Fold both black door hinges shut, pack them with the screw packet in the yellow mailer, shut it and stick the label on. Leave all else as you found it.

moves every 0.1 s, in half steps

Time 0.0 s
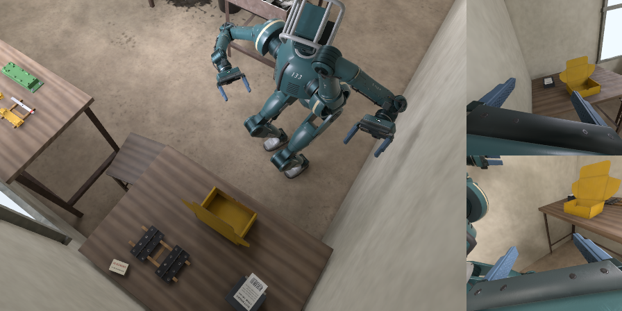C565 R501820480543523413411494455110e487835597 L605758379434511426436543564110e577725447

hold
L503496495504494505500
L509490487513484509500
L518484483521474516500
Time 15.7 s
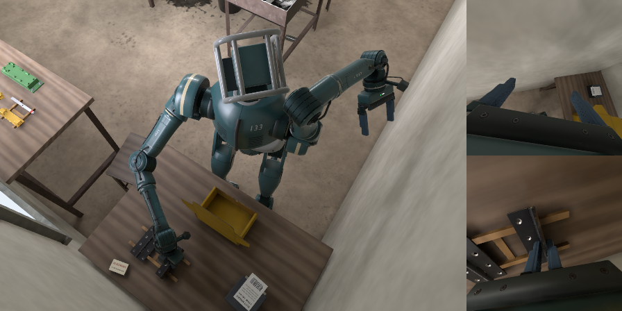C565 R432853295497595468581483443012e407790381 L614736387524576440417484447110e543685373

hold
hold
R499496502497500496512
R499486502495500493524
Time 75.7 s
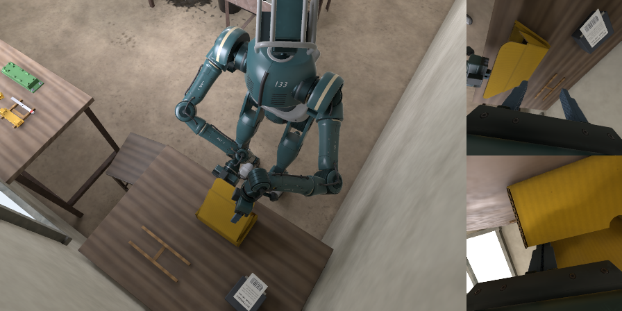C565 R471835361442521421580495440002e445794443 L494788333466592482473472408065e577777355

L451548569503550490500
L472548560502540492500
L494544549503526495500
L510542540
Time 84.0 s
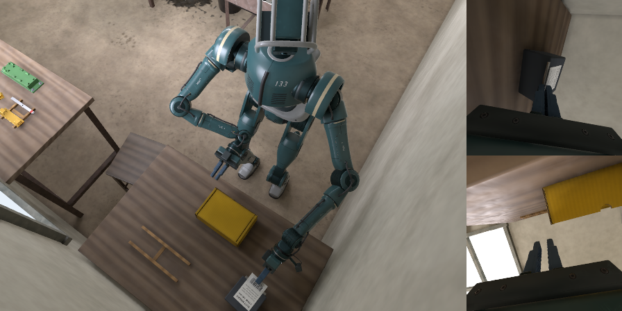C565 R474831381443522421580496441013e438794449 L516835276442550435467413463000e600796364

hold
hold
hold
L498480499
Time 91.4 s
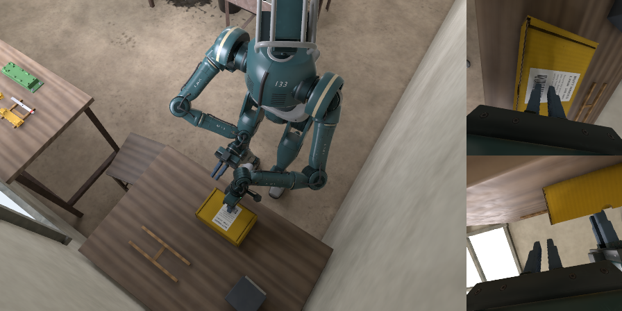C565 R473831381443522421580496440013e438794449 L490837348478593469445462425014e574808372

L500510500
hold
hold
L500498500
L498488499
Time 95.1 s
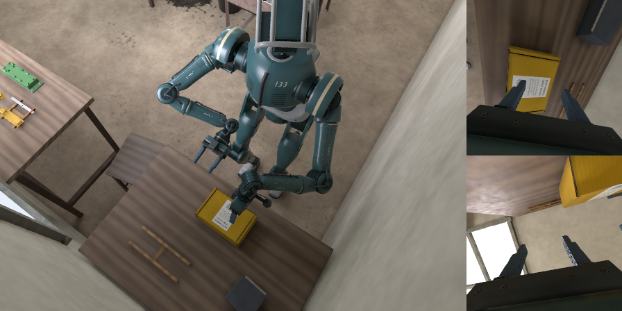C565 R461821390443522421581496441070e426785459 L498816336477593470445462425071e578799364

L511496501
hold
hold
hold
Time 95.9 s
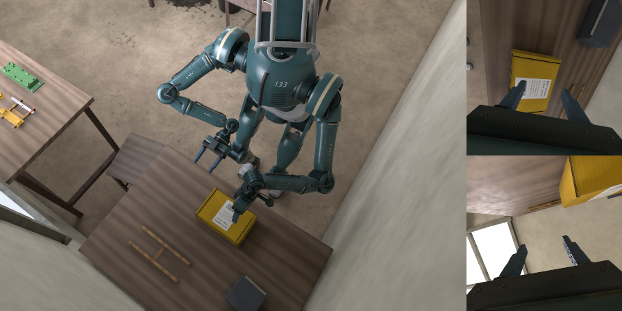C565 R461821390443522421581496441070e426785459 L500815336478593470445463425071e579799364

done
